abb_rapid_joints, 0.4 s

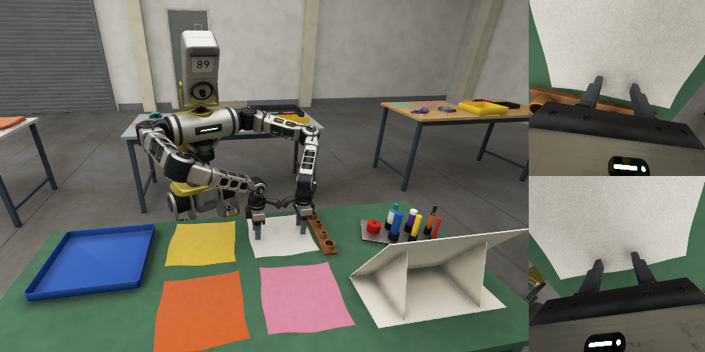R joints 86 0 -114 81 89 -66 15, 403 50 24, 0 0 -100, 92 -39 0, 50. L joints 78 42 -100 88 81 -72 -65, 475 219 26, 0 0 -100, -92 39 0, 49. Torso joints 478. Base. Camera 1196 -444 738, -75 50 -44, 55 84 1
T_ROB_R: MoveAbsJ [85.5,0.5,-113.7,81.2,89.1,-66.2,14.8], vmax, fine, tool0;
T_ROB_R: g_MoveTo 50.1;
T_ROB_L: MoveAbsJ [78.0,42.1,-100.2,87.7,81.5,-71.5,-65.2], vmax, fine, tool0;
T_ROB_L: g_MoveTo 49.3;
Set_torso [477.6];
Set_base [0.0,0.0,0.0];

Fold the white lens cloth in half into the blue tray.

T_ROB_R: MoveAbsJ [84.7,0.3,-114.1,80.6,88.4,-65.6,14.8], vmax, fine, tool0;
T_ROB_L: MoveAbsJ [76.9,41.7,-100.4,86.9,80.8,-70.5,-65.2], vmax, fine, tool0;
Set_base [-0.3,0.1,0.0];
